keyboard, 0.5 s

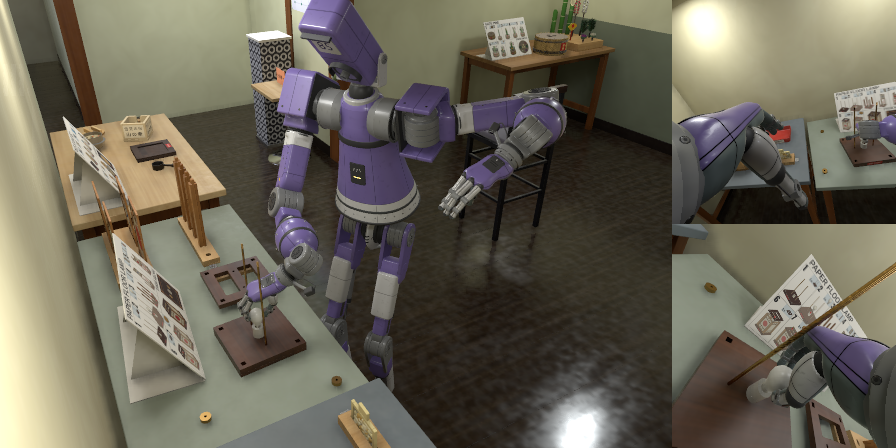R -235 991 1193, -26 95 15, -93 -20 -32, 35, tips 13 21 125, 24 72 126, 6 71 126, -10 41 57. L 269 605 1109, -41 91 6, 66 26 71, 96, tips 15 12 123, 21 -106 124, 4 -106 125, -13 -107 122. Base. Camera 1095, -1 51 86, 100 2 0

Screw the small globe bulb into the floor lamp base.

R> w1 q44 z11 thumb 0 -5 0 index 0 5 0 middle 0 7 1 ring 0 -1 4
